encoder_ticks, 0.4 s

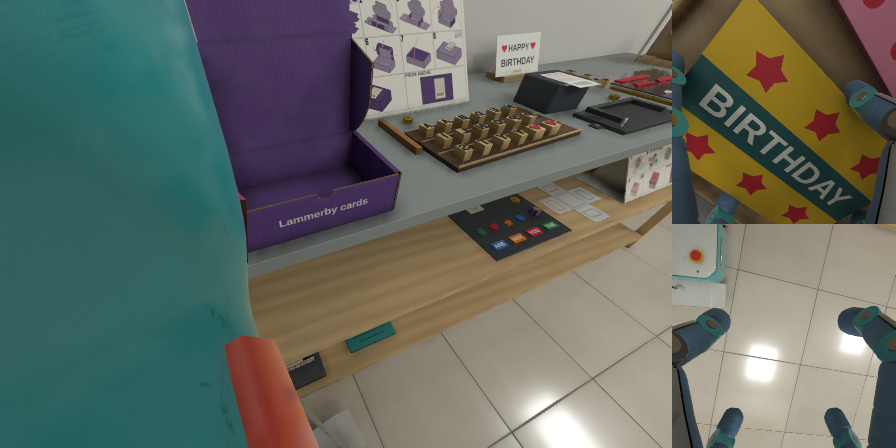R joints 22 45 -34 108 56 -80 82, 404 -242 803, 12 28 -95, 78 -62 -8, 94, tips 0 -54 123, 54 0 123, 0 53 123, -54 0 123. L joints -37 52 63 48 57 -87 9, -103 819 829, 1 0 -100, -1 -100 0, 99, tips 0 57 123, 83 0 119, 0 -55 123, -85 0 118. Torso joints 481. Base. Head 60 44. Camera 117 72 1078, 36 62 -69, 87 -50 0
2294,2560,1662,3279,2688,1133,2980,94,0,-54,123,54,0,123,0,53,123,-54,0,123,1622,2643,2767,2591,2695,1059,2145,99,0,57,123,83,0,119,0,-55,123,-85,0,118,481,0,0,2048,2731,2547

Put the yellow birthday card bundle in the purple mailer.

2293,2561,1662,3279,2688,1134,2979,93,0,-54,123,54,0,123,0,53,123,-54,0,123,1608,2645,2777,2612,2701,1042,2155,84,0,37,122,78,0,121,0,-27,121,-85,0,118,481,0,0,2048,2730,2547
